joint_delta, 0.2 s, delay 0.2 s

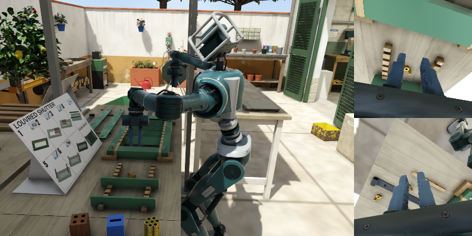R joints 103 78 -82 111 100 -108 -25, 377 -379 187, 0 0 -100, -87 50 0, 16. L joints 128 77 -128 128 -93 101 -24, 322 383 95, -9 31 -95, -95 -30 -1, 26. Torso joints 353. Base. Camera -117 1287 569, 25 -91 -34, -96 -28 3

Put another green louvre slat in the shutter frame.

R499500499501499501500500 L464655592386451516611500 T501 B500500500
